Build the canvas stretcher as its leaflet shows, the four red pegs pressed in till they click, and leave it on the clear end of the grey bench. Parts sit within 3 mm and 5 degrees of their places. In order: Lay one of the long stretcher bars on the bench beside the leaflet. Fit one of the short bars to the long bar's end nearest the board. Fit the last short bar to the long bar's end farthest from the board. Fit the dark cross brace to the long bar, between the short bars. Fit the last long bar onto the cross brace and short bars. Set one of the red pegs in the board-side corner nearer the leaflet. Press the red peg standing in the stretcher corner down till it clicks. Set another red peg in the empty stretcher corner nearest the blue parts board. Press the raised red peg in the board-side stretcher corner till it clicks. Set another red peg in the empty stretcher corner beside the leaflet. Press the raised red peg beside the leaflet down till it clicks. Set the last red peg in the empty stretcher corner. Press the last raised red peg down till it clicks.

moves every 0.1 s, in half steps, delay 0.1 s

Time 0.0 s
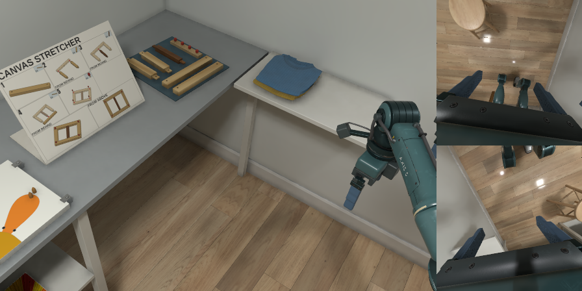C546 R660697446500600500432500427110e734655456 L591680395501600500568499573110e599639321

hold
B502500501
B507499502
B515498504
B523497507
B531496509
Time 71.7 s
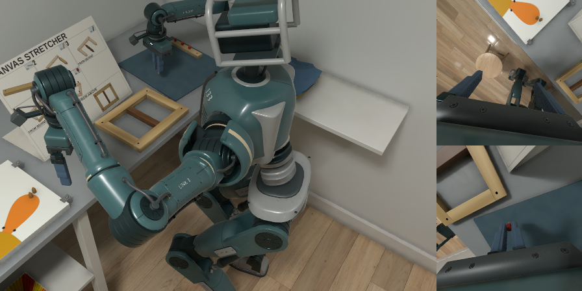C546 R455727564500600500433500574011e522676604 L429680407500600500505500600110e474660356

R459526436e438498475
R477530465e464500484
R490524485
R498514497
hold
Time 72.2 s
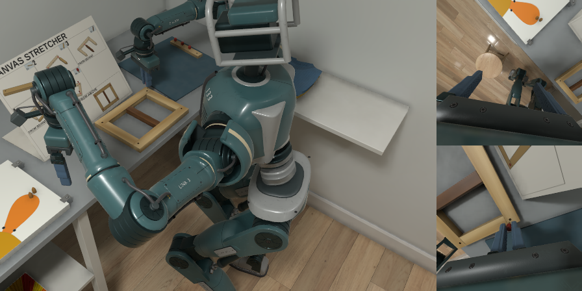C546 R448733552500600500434500575011e507675598 L429680407500600500505500600110e474659356

R501502502
hold
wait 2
R497504502
R494510502
R496510501
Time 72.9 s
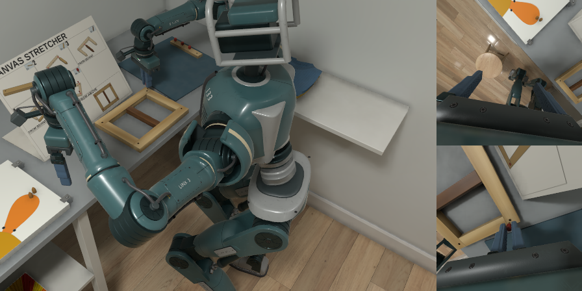C546 R448734553500600500434500575011e507676599 L429680407500600500505500600110e474659356

R498508501
R500508500
R500508500
R500508500
R500508500
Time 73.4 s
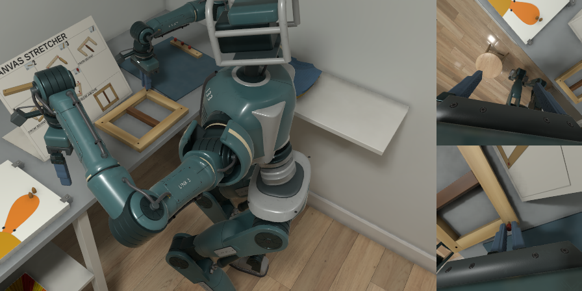C546 R447736553500600500434500575011e507677598 L429680407500600500505500600110e474659356

R500506500
hold
hold
R500510500
R500516500
R500520500
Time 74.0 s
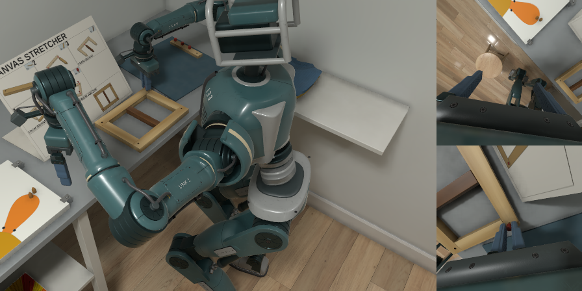C546 R447737553500600500434500575011e507677598 L429680406500600500505500600110e474659356

R500520500
R500520500
R500522500
hold
hold
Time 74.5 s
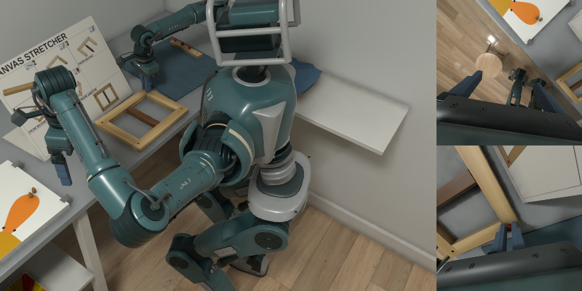C546 R447739553500600500434499575011e506678598 L430680406500600500505500600110e474659356

R503514500
R503510500
R503506500
R502502499499500498500
hold
hold
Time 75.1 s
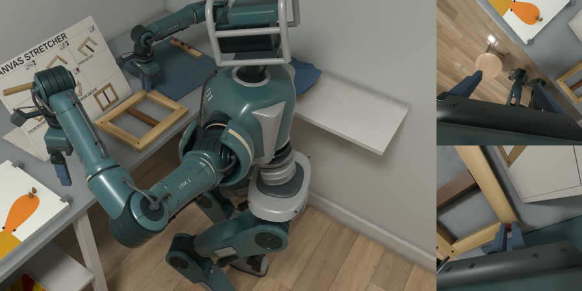C546 R447739553500600500434500575011e507678599 L429680406500600500505500600110e474660356

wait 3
R501502502499500498510
R501502502499500498509
R500502500500500500500
hold
R500494500
